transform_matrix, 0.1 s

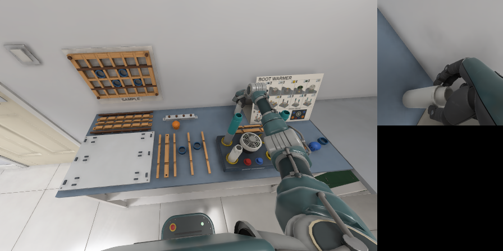R 733 -415 95, 5 -28 -96, 98 18 0, 32, tips 15 22 124, 24 69 125, 6 69 125, -10 40 64, -21 39 58. Base. Camera 130 -12 668, 62 -6 -78, -9 -100 0
matrix: -0.171 0.984 0.051 0.733 0.944 0.179 -0.278 -0.415 -0.282 0.000 -0.959 0.095; gripper: 0.032; thumb: 0.015 0.022 0.124; index: 0.024 0.069 0.125; middle: 0.006 0.069 0.125; ring: -0.010 0.040 0.064; little: -0.021 0.039 0.058
base: 0.000 0.000 0.000

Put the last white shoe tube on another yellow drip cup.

matrix: -0.171 0.984 0.051 0.733 0.944 0.179 -0.277 -0.415 -0.282 0.001 -0.959 0.098; gripper: 0.016; thumb: 0.019 0.057 0.111; index: 0.022 0.051 0.120; middle: 0.005 0.053 0.119; ring: -0.010 0.040 0.061; little: -0.020 0.039 0.055
